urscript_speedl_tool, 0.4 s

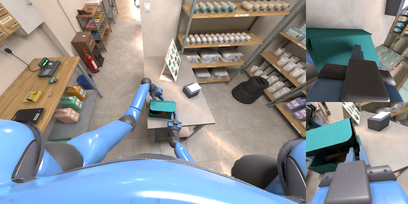R 168 739 354, 13 23 96, 99 5 -15, 18. L 80 717 494, 57 82 -5, 82 -57 -7, 0. Base. Camera 849, 0 84 54, 100 0 0

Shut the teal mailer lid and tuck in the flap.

speedl(in_tool([0.026, -0.089, -0.074, -0.18, -0.68, 0.47]), a=5) # right
rq_move(250) # right
speedl(in_tool([-0.014, -0.007, 0.011, 0.00, 0.00, 0.00]), a=5) # left
rq_move(255) # left
set_base([0.000, 0.000, 0.000])
